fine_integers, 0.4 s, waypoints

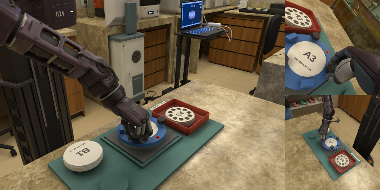R 499 -241 64, 0 -1 -100, 98 19 0, 16, tips 10 24 104, 19 54 105, 5 53 104, -8 34 52, -17 33 47. Base. Camera 700 -678 427, -34 82 -45, 92 39 0
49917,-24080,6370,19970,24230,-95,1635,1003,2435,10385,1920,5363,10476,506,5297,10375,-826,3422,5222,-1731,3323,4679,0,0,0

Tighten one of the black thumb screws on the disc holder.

50040,-24157,6439,28145,14091,-118,107,1770,5702,8769,1735,3782,9877,420,3995,9773,-821,3415,4960,-1731,3323,4479,-4,10,3
